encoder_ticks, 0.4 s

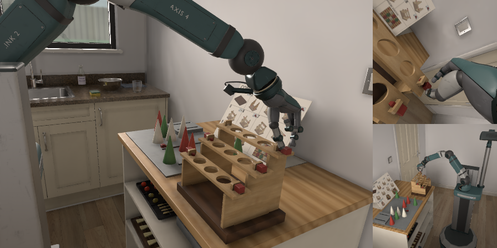R joints 106 36 82 20 -24, -133 -661 241, -27 -5 -96, 5 -100 4, 12, tips 16 28 124, 16 65 126, 7 44 68. Torso joints 722. Base. Camera -582 -183 473, 87 -39 -31, -40 -91 4
3257,2459,2983,2274,1771,12,16,28,124,16,65,126,7,44,68,722,0,0,2048

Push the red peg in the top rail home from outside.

3272,2471,2924,2379,2078,30,16,16,124,16,78,126,7,44,73,722,0,0,2048
